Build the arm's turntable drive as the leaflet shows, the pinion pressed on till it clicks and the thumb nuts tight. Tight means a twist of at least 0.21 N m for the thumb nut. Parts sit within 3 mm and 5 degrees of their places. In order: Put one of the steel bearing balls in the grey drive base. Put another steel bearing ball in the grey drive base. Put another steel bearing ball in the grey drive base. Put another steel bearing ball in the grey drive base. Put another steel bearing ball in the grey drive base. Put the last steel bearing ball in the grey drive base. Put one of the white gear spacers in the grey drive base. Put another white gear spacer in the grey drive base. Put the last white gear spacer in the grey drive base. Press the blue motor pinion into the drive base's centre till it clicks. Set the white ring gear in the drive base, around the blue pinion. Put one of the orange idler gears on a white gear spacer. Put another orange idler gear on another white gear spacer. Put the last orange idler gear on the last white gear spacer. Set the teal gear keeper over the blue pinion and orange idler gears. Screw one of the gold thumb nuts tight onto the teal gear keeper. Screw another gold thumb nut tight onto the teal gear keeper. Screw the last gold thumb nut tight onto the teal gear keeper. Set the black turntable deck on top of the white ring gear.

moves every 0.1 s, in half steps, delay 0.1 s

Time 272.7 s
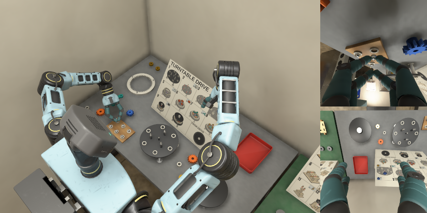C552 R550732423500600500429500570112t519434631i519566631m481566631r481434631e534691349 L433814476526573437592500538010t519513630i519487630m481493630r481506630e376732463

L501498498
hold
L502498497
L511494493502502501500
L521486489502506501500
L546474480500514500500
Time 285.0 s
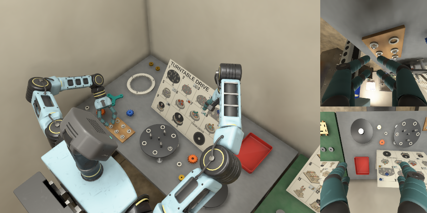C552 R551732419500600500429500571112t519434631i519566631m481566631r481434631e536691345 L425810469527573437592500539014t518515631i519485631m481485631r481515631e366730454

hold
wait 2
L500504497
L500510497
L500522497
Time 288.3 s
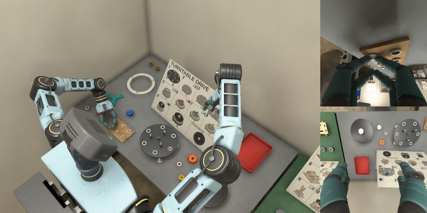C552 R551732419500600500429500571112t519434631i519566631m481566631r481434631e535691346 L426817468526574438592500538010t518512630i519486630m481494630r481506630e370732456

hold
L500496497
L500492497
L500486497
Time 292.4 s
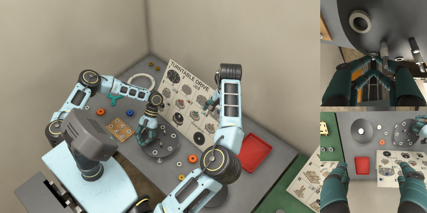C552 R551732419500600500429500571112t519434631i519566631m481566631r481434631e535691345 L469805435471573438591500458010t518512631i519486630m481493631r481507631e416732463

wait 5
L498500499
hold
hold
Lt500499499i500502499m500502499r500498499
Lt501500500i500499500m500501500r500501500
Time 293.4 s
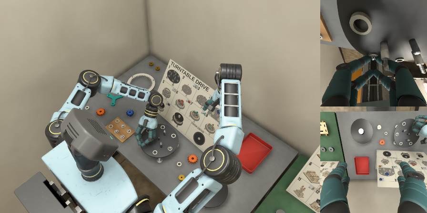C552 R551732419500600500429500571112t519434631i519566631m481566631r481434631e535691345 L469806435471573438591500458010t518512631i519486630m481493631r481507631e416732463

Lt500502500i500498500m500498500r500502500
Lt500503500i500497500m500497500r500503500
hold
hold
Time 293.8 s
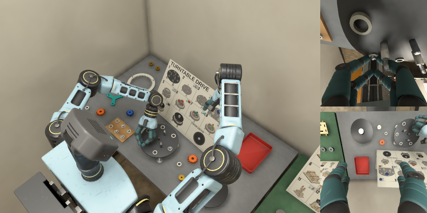C552 R551732419500600500429500571112t519434631i519566631m481566631r481434631e535691345 L469806435471573438591500458015t518514630i519484630m481491631r481509631e416732463

Li500502500
L498496496i500504500
L498490496t500499500i500503500m500495500r500504500
L498482499
L493476502r500504500
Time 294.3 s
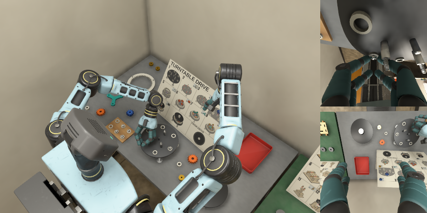C552 R551732419500600500429500571112t519434631i519566631m481566631r481434631e535691345 L469805435471573438591500458013t518515630i519486630m481490631r481511631e416732463

L481476508i500499500
L461478518500498500500e465484506
L440480531e445480505
L420490544500496500500m500499500
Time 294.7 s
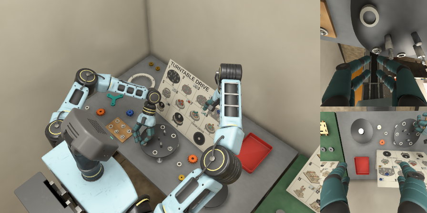C552 R551732419500600500429500571112t519434631i519566631m481566631r481434631e535691345 L466802436472573438591500458013t518514630i519486630m481486631r481514631e412729464

L406506551
L402526550499496502500
L409542548499496502500
L422550541
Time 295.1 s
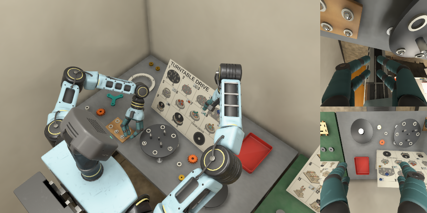C552 R551732419500600500429500571112t519434631i519566631m481566631r481434631e536690345 L452802445474573437592500461013t518514630i519485630m481485631r481515631e399728465

L437550532
L457546519502498501500
L477542510
L490536503
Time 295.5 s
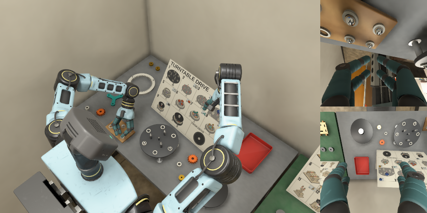C552 R551732419500600500429500571112t519434631i519566631m481566631r481434631e536691345 L441810452474573436593500462013t518514630i519485630m481485631r481515631e393731464

L498526499
L500518497
L500512497
L500510497
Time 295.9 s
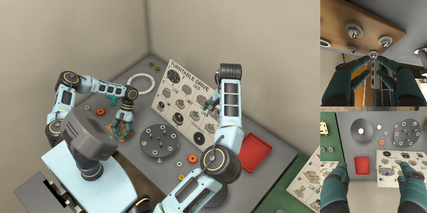C552 R551732419500600500429500571112t519434631i519566631m481566631r481434631e536691345 L440816452474573437593500463013t518514630i519485630m481485631r481515631e394734464

L501510498e513500503
L501508498
Lt500501500i500500501
Lt500501501
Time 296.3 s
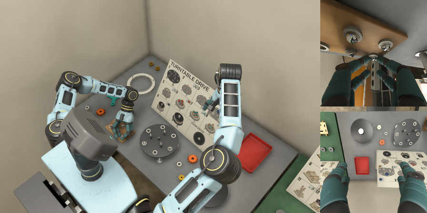C552 R551732419500600500429500571112t519434631i519566631m481566631r481434631e535691345 L440817452474573437593500463013t518514630i519485630m481485631r481515631e395733464

hold
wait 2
Lm500504500r500496500
hold
Lm500504500r500496500
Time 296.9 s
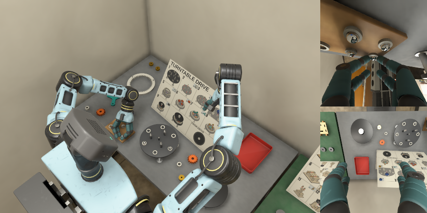C552 R551732419500600500429500571112t519434631i519566631m481566631r481434631e535691346 L440817452474573437593501463014t518514631i519485631m481485631r481514631e395733464

Lm500504500r500495500
Lm500504500
Lm500504500r500495500
Lm500504500r500495500
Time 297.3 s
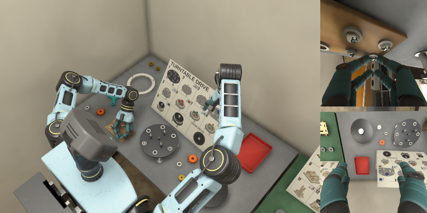C552 R551732419500600500429500571112t519434631i519566631m481566631r481434631e535691346 L440817452474573437593501463014t518514631i519485631m481490631r481509631e395733464

Lm500504500
Lt500497499i500505498m500504498r500496498
Lt500496499i500507498m500506497r500495497
Lt500495499r500494497
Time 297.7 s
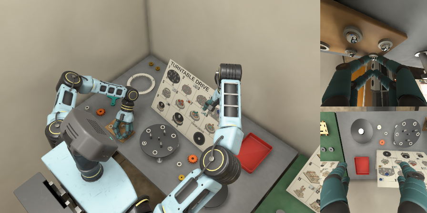C552 R551732419500600500429500571112t519434631i519566631m481566631r481434631e535691346 L440817452474573437593501463012t518513631i519485631m481493631r481506631e395733464

Li500507498
hold
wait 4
L498502499
hold
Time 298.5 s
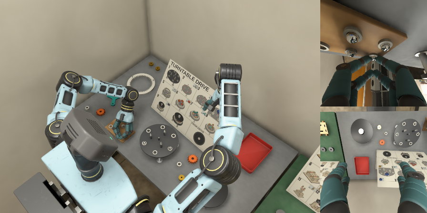C552 R551732419500600500429500571112t519434631i519566631m481566631r481434631e535691346 L440817452474573437593500463010t518512631i519486630m481493631r481506631e395733464

L498500499
hold
L500498497
L500494497
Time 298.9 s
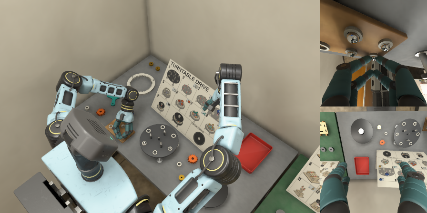C552 R551732419500600500429500571112t519434631i519566631m481566631r481434631e535691346 L440817452474573437593500463010t518513631i519487630m481493631r481506631e395733464

L500490497
L500484497i500505499r500495498
L500480497i500504499m500504498
L500480497
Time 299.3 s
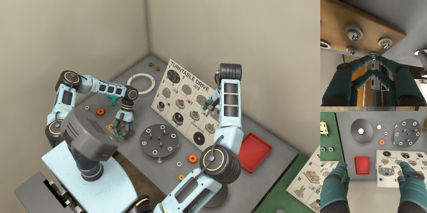C552 R551732420500600500429500571112t519434631i519566631m481566631r481434631e535691345 L440816452474573437593500463010t518512631i519487631m481493631r481506631e394733464

L500486497
hold
hold
hold
L500492497
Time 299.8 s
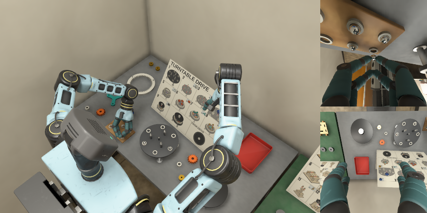C552 R551732419500600500429500571112t519434631i519566631m481566631r481434631e535691345 L440814452474573437593500463010t518512631i519487631m481493631r481506631e393732464

L500486497
L501472496500502500500
L504462495500506500500
L514452488500510500500
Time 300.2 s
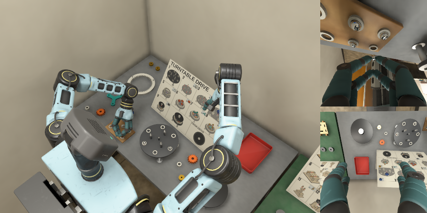C552 R551732419500600500429500571112t519434631i519566631m481566631r481434631e535691345 L440811452474573437593500462010t518512631i519487631m481493631r481506631e393731464

L525448481500512500500
L542450469500514500500
L555458459500516500500
L568462452499518502500e566486506
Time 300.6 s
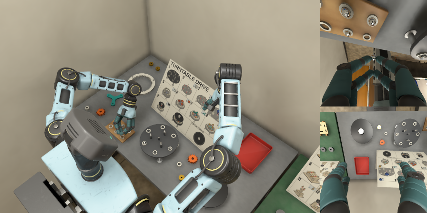C552 R551732419500600500429500571112t519434631i519566631m481566631r481434631e535691345 L445803449470573439590500456010t518512631i519487631m481493631r481506631e394728464

L575468447499518502500e578486505
L580472443498518499500
L583480440498518499500
L584488439498520499500
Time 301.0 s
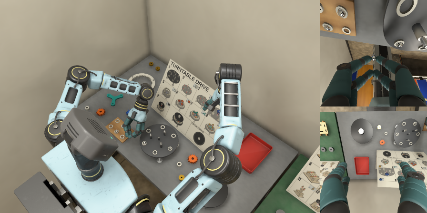C552 R551732419500600500429500571112t519434631i519566631m481566631r481434631e535691345 L457798440463573443584500446010t518512631i519487631m481493631r481506631e406726465

L583498440500520500500
L577506444501518498500
L572510447501516498500
L563512453500514497500
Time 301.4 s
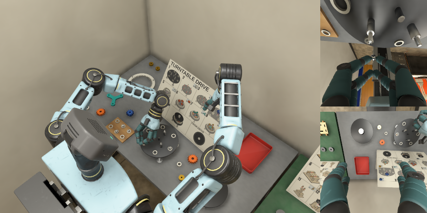C552 R551732419500600500429500571112t519434631i519566631m481566631r481434631e535691345 L471797430456573447577500437010t518512631i519487631m481493631r481506631e422728462

L553512458498512499500e571514472
L543514468500510500500e557512473
L533516475501508498500e547508476
L520520485501506498500e532510482
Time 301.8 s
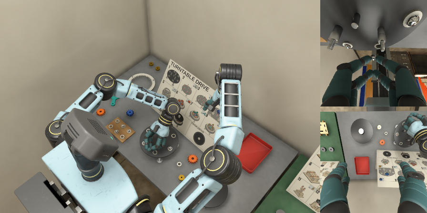C552 R551732419500600500429500571112t519434631i519566631m481566631r481434631e535691345 L480800424452572450572500431010t518512631i519487631m481493631r481506631e434730457

L509524492e520512488
L502524497e508516493
L498520499
L498516499
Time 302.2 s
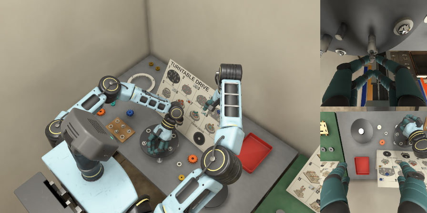C552 R551732419500600500429500571112t519434631i519566631m481566631r481434631e536691345 L482804422452573451571500429010t518512631i519487631m481493631r481506631e438732455

L498510499
L498506499
hold
hold
Lt500498499i499503499m500503499r500497499
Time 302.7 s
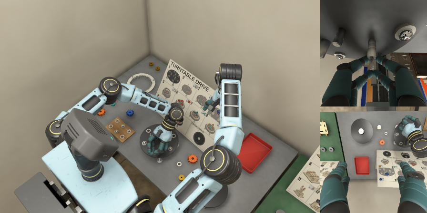C552 R551732419500600500429500571112t519434631i519566631m481566631r481434631e535691345 L482805422452573451571500430010t518512631i519487631m481493631r481506631e438734454

Lt500499500i500501500m500501500r500499500
Lt500501500i500499500m500499500r500501500
Lt500503500i500497500m500497500r500503500
Lt500503500i500497500m500497500
Li500497500
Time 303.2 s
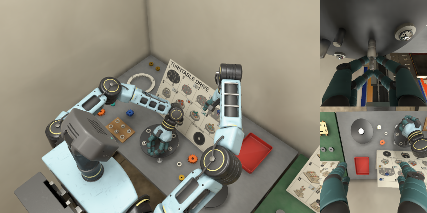C552 R551732419500600500429500571112t519434631i519566631m481566631r481434631e535691345 L482805422452573451571500430012t518514631i519486631m481491631r481507631e438734454

Lt500499500
Lt500499500i500498500r500501500
hold
L497498498
L497494498i500502500
L498484499i500503500
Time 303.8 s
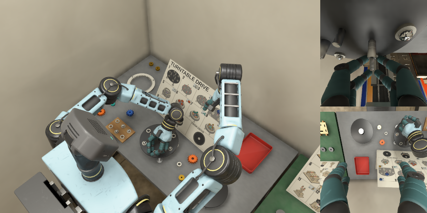C552 R551732419500600500429500571112t519434631i519566631m481566631r481434631e535691345 L482805422452573451571500430016t518515631i519482631m481489631r481509631e438734454

L496476502m500496500r500505500
L485468513500494500500
L469466529500490500500r500505500
L449460552501484498500
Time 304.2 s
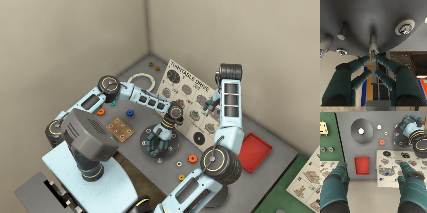C552 R551732419500600500429500571112t519434631i519566631m481566631r481434631e535691345 L480802424453573451572500431014t518515631i519485631m481486631r481513631e434731457

L432458571502480497500
L418466585505476497500e396468535
L411482590505474497500e395472524
L410508592504474498500e402490517
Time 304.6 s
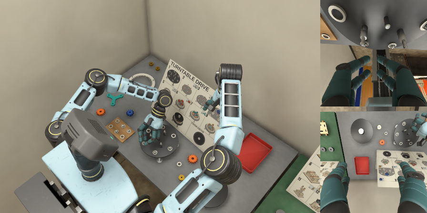C552 R551732419500600500429500571112t519434631i519566631m481566631r481434631e536691345 L470795436461575447580499440013t518515631i519485631m481485631r481515631e417726463

L412534589503476500500
L419556584500476503500
L425566576498476503500
L437566565498478503500
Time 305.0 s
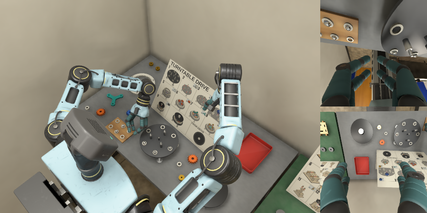C552 R551732419500600500429500571112t519434631i519566631m481566631r481434631e535691345 L458800450469576443587499451013t518515631i519485631m481485631r481515631e406727465

L449562552496482502500
L468554531
L483546515498494503500
L493534502499498502500
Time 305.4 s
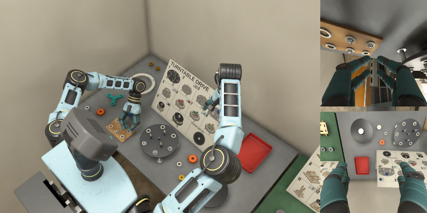C552 R551732419500600500429500571112t519434631i519566631m481566631r481434631e535691345 L449811460474574437592499461013t518515631i519485631m481485631r481515631e402733464

L498524499
L500516497
L500512497
L500510497
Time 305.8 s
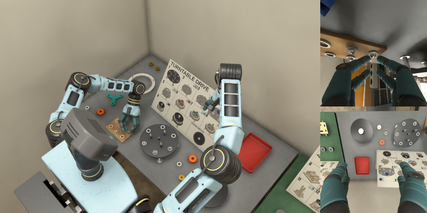C552 R551732419500600500429500571112t519434631i519566631m481566631r481434631e535691345 L448816460474573436593500462013t518515631i519485631m481485631r481515631e404736464

L501508498
L501506498
L500504497
Li500500501
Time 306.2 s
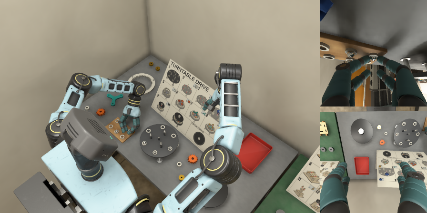C552 R551732419500600500429500571112t519434631i519566631m481566631r481434631e535691345 L448817460474573437593500462014t518515631i519485631m481485631r481515631e405736464

Lt501501500
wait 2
Lt500495500i500499500m500505500r500495500
hold
Lm500505500r500495500
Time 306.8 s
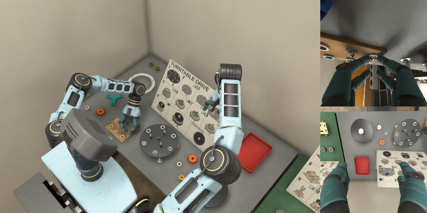C552 R551732419500600500429500571112t519434631i519566631m481566631r481434631e535691345 L448817460474573437593500462013t518514631i519485631m481487631r481513631e405736464

L498504499t500501500m500505500r500495500
Lm500505500r500495500
Li500499500m500505500r500495500
Lt501496499i500502499m500503498r500497498
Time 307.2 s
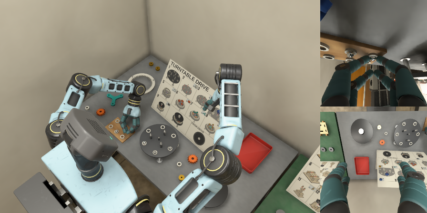C552 R551732419500600500429500571112t519434631i519566631m481566631r481434631e535691345 L448817461475573437593500462013t518513631i519484630m481493631r481508631e405736464

Lt501494498i500505499m500505497r500495497
hold
Li500506499
hold
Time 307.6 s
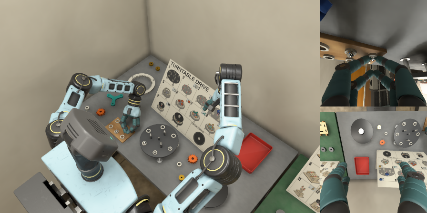C552 R551732419500600500429500571112t519434631i519566631m481566631r481434631e535691345 L448817461475573437593500462011t518511630i519485630m481494630r481507630e405736464

hold
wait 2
L498502499
hold
L498500499
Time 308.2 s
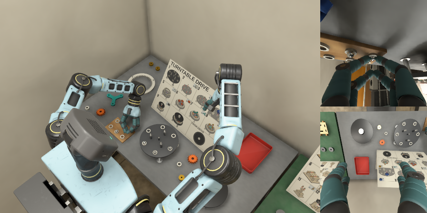C552 R551732419500600500429500571112t519434631i519566631m481566631r481434631e535691345 L448817461474573437593500462010t518511630i519485631m481494630r481507630e405736464

hold
L498498496
L498496496
L498492499
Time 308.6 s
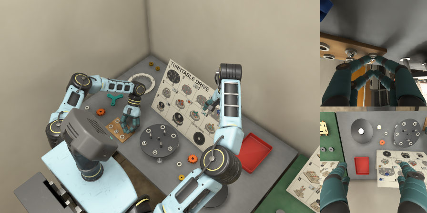C552 R551732419500600500429500571112t519434631i519566631m481566631r481434631e535691345 L448817460474573437593500462010t519511630i519485631m481494630r481507630e405736464

L498488499
L500482497t500498500i501504499m500503499r500497499e503490502
L500478497e503484502
L500482497e502488501
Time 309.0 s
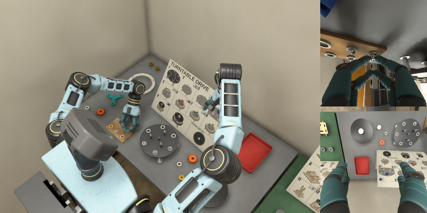C552 R551732419500600500429500571112t519434631i519566631m481566631r481434631e535691345 L448815461475573437593500462010t519511631i519485631m481494631r481507631e404734464

L500488497t500497499i501504498r500496498
hold
hold
hold
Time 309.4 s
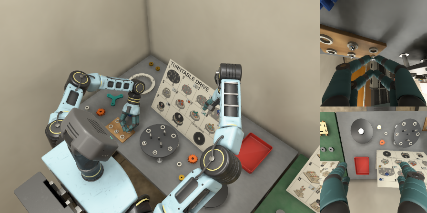C552 R551732419500600500429500571112t519434631i519566631m481566631r481434631e535691345 L448813461475573437593500462010t519511631i519485630m481494631r481507630e404734464

L500492497i501504499
L500486497i501504499m500504498
L504476498500498500500i501504499
L510470497500494500500i501505498
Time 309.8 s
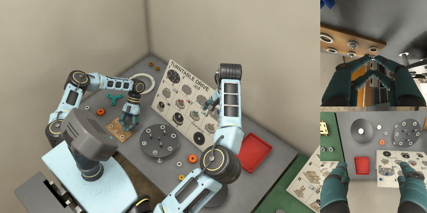C552 R551732419500600500429500571112t519434631i519566631m481566631r481434631e535691345 L448812461475573437593500462010t519511631i519485631m481494630r481507630e403733464

L525466497500490500500i502505498
L541466496500486500500t499497499i502505499
L559462496500480500500i502504499
L573458494500476500500i502504499
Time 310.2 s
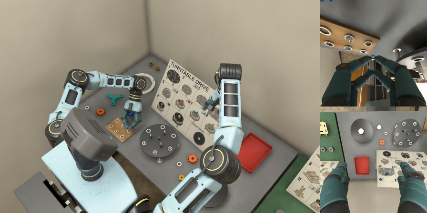C552 R551732419500600500429500571112t519434631i519566631m481566631r481434631e535691345 L453807460478573435595500468010t518511631i519485631m481494630r481507630e403732465

L585458493500474500500t500497499i502505498
L589460494500472500500i502505498
L595470493500472500500i502505498
L595480493500472500500i502505498
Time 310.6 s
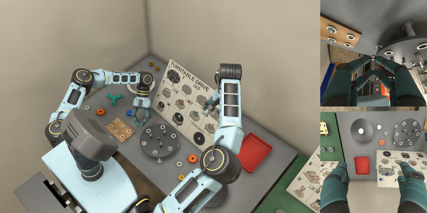C552 R551732419500600500429500571112t519434631i519566631m481566631r481434631e535691345 L467800459488573433598500483010t518511631i519485631m481494630r481507630e409731464

L593490492500472500500i502505499e561508490
L586498491500474500500i502504499e558510487
L576504494501476498500i502505499e555510488
L565508495501480498500i502505498
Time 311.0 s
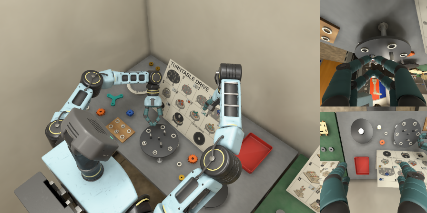C552 R551732419500600500429500571112t519434631i519566631m481566631r481434631e535691345 L485799458499573431600501500010t518511631i519485631m481494630r481507630e421732462

L552508495501484498500i502505498
L539512495501486498500i502505498
L524518496i502505498
L511524496i502505498
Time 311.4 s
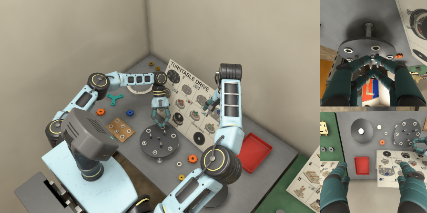C552 R551732419500600500429500571112t519434631i519566631m481566631r481434631e535691345 L492800457505573432600500508009t518511631i519485631m481494630r481507630e425733460

L501524498i502505498
L498520499i502505498
L498514499i502505498
L500510497i502505499
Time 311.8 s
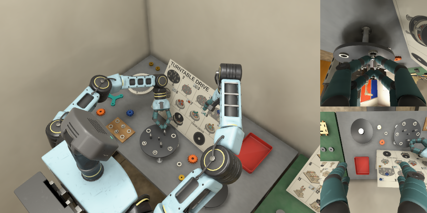C552 R551732419500600500429500571112t519434631i519566631m481566631r481434631e536691345 L493805458506573432600500509009t518511631i519486630m481494630r481507630e427736459

Li502505499
Li502505498
L497500498i502505498
Li502505498
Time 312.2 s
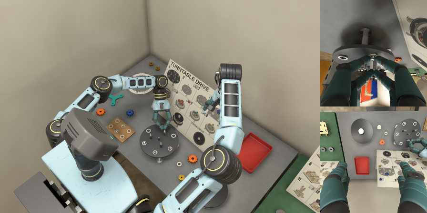C552 R551732419500600500429500571112t519434631i519566631m481566631r481434631e535691345 L493805457506573432600500509009t518511631i519485631m481494630r481507630e428737459

Li502505498
Li502505498
Lt500499499i501502499m500502499r500498499
Lt501500500i500500501m500499500r500499500
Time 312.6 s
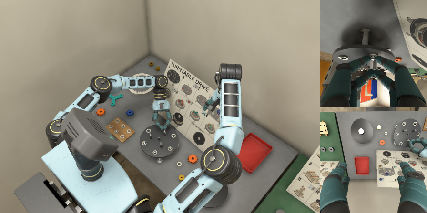C552 R551732419500600500429500571112t519434631i519566631m481566631r481434631e535691345 L493805458506573432600500509010t518511631i519485630m481494630r481507630e428737459

Lt500502500i500498500m500498500r500502500
Lt500504500i500496500m500497500r500504500
hold
Lt500502500i500498500m500498500
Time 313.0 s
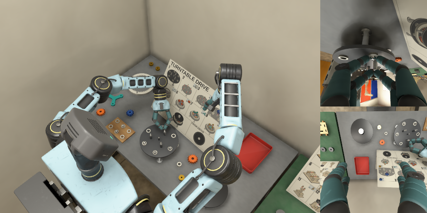C552 R551732419500600500429500571112t519434631i519566631m481566631r481434631e535691345 L493805458506573432600500509015t518514631i519483631m481491630r481509630e428737459

L500498497i500501500
L500496497i500505500
L500488497i500504500m500497500r500503500
L497480498m500496500
L487474500500498500500
